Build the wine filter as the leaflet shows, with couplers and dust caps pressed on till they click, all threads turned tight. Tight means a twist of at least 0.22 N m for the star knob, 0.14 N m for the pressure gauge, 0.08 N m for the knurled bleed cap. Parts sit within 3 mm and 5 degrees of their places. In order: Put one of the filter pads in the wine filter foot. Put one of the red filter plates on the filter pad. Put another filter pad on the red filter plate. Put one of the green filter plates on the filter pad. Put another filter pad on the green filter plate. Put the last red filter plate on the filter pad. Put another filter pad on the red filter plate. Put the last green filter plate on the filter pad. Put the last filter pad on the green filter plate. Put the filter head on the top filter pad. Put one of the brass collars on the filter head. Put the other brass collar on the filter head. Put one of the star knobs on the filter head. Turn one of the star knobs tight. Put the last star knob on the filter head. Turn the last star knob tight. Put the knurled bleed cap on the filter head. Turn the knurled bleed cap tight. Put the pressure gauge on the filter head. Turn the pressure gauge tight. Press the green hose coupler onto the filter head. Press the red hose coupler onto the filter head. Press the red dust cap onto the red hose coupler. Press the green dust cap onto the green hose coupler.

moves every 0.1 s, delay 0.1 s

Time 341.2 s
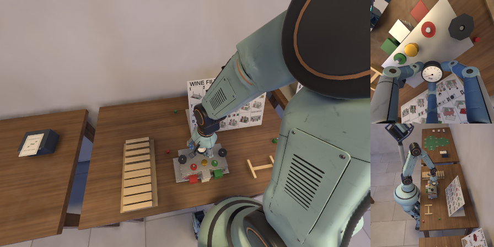C556 R519653318500600500462500592038t500473646i523513646m477513646e538513281 E490556

R500499500500557501500
R500499500500557501500
R500499500500557501500
R500499500500556500500
R500500500500557500500
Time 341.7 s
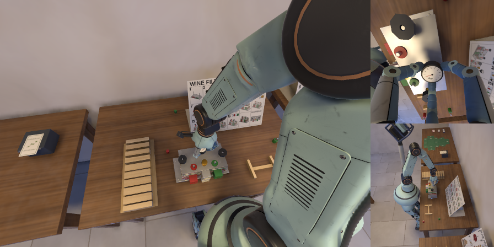C556 R519653318500600501561500579038t500473646i523513646m477513645e538513281 E490556

R500500500500556501500
R500499501500556501500
R500499501500556500500
R500500500500556500500t500510497i487493495m512493495
R500500501500556500500t500503499i495498499m504498499
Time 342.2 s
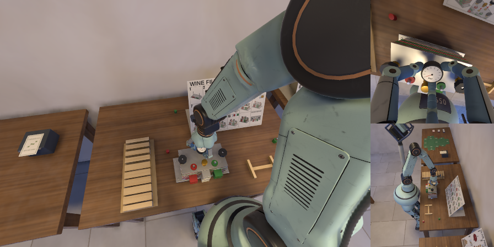C556 R519653318500600500599500484038t500473646i523513646m477513645e538513282 E490556

R500499501500548500500t500499500i501500500m499501500
R500500500500509500500t500497500i503501500m498501500
R500500500500467500500
R500500500501448500500
R500500500501445500500
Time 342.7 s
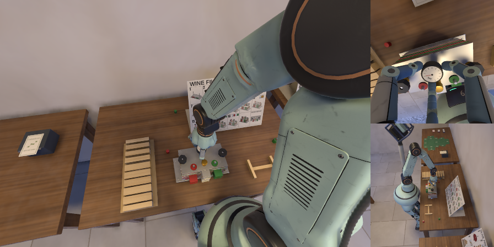C556 R519653318501600500587499450043t500470646i526515646m474514646e538513282 E490556

R500500500500445499500
R500500500500444499500
R500500500500444500500i501501500m499501500
R500500500500444500500
R501500500500444500500
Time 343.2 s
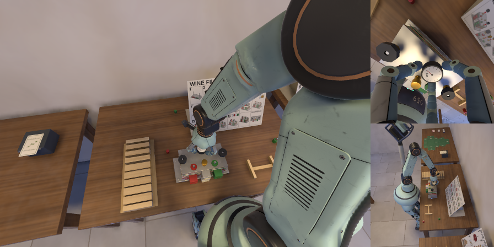C556 R519653318500600501587500549044t500469646i526515646m474514646e538513281 E490556

R500500500500444500500t500499500
R500500500500445499500t500498500i501501500m499501500
R500500500500444499500m499501501
R500500500500445500500t500499501
R500500500500445500500
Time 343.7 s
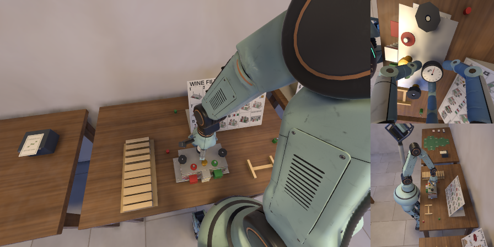C556 R519653318500600500499500600048t500468646i528516646m472516646e538513281 E490556

R500500500500444500500
R500500500500445499500
R500500500500445499500i500500501
R500500500500445500500
R500500500500445500500
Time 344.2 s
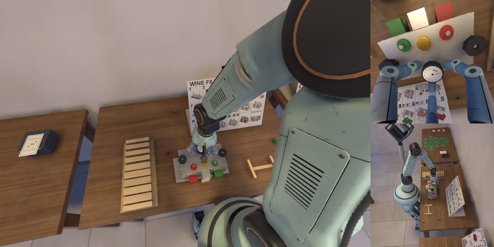C556 R519653318500600499413500549049t500468647i528517646m472516647e538513282 E490556

R500500500500445500500t500506500i495497500m505497500
R500500500500444500500
R500500500501449499500t500503499i497498499m503498499
R500500500501469499500t500507497i491494496m509495496
R500500500500488500500t500512495i485490493m516492493
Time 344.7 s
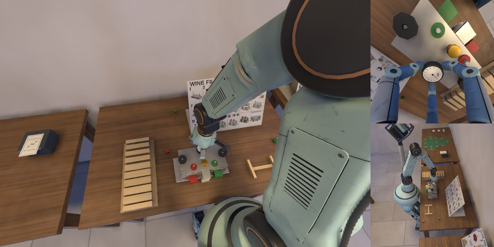C556 R519653318500600499413500450041t500472647i525515647m475514647e538513282 E490556

Rt500514495i482489492m519491492
Rt500514495i482489492m519491492
R500499500500504500500
R500499500500524500500
R500499500500545500500
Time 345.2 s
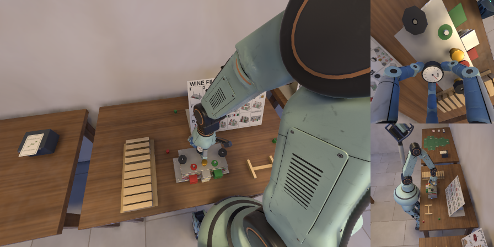C556 R519653318500600499418500443037t500474646i524514646m476513646e538513282 E490556

R500500500500554500500
R500500500500555501500
R500499500500555501500t500513495i482491492m516491493
R500499500500556500500
R500500500500556500500
